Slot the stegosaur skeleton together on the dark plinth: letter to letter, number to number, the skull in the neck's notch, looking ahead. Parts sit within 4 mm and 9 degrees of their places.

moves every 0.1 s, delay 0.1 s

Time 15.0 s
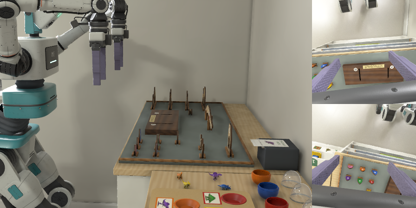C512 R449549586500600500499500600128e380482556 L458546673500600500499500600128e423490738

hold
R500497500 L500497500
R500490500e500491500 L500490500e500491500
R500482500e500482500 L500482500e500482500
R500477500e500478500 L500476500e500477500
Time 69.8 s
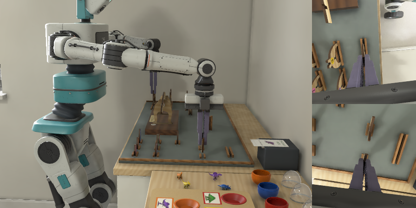C512 R541599568500600500600500499005e467523563 L496589764500600501400500499006e436519810

R488474523500483501500 L504472483500482500500
R487477526500482501500 L505476480500481500500
R487480528500482500500 L506479478500481500500
R487483528500482500500e497495498 L506481478500481500500e523488493
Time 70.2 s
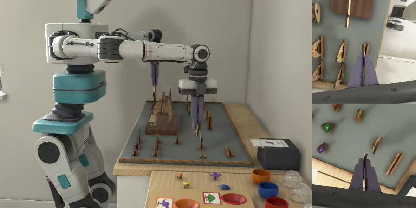C512 R535587580501600500596500528005e463516559 L498577755500600501405500469006e445517808

R487486528501482501500e498492499 L506483477500481500500e522486492
R487488527501483501500 L506485476499481500500
R487488527501483501500 L507486477499481500500
R487488527500482501500 L507487476499481500500
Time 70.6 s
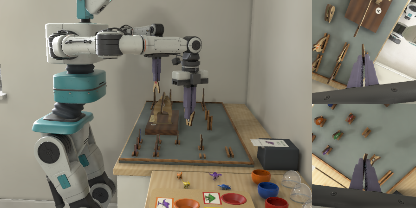C512 R530582590500600500587500549005e462514558 L500570747500600501416500446006e453512805

R487490527500482500500 L507489475499481500500
R487491528501482500500 L506490475500481500500
R487491528501483501500 L507491475500481500500
R487491527500483501500 L507492473499481500500
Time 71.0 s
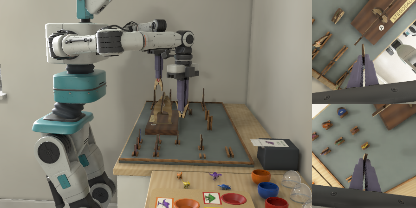C512 R524577602500600500570500571005e462512559 L503565736500600501435500424006e463507800

R487491528500482500500 L507494473499481500500
R487492529500482500500 L507495472500481500500
R486493529500482500500 L508497471500481500500
R486493530501482500500 L508500470500481500500e520488478
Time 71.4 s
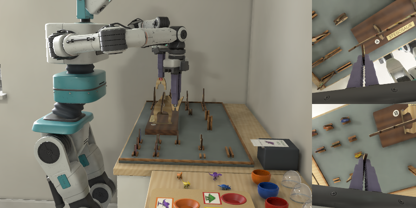C512 R518573616500600500545500589005e465510562 L507563722499600500462500407006e475502790

R485493531501483501500 L508503470500481500500
R485494532500483501500 L507510472500482499500
R484496534500482500500e511493515 L506517476499484499500
R485497533500484500500 L504518485499489500500
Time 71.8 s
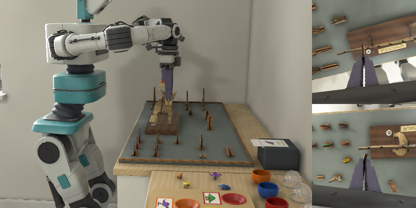C512 R511571630500600500520500598005e470508568 L510567710500600500488500401006e484499780

R486499529500487500500 L502514494499494500500
R490503521501492500500 L500508499
R494504513501496500500 L500503500
R497503506
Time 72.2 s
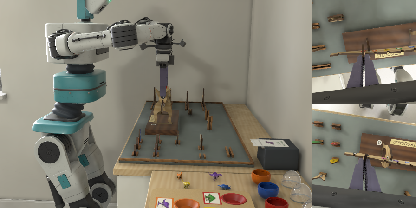C512 R507571639500600500507500600005e473507572 L510571708500600500494499400006e485501779

hold
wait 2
R501500500 L500501500
R501501501 L500504501501500500500
R501502501 L500506501
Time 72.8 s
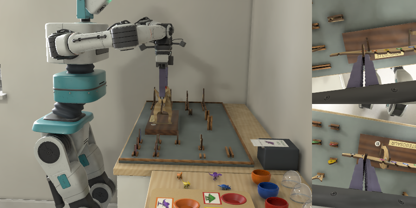C512 R506572640500600500506500600005e473508573 L510571708500600500494500400006e485501779

R500502500 L500507500
R500502500 L500510500
R500503500 L500512500
R500505500 L500514500
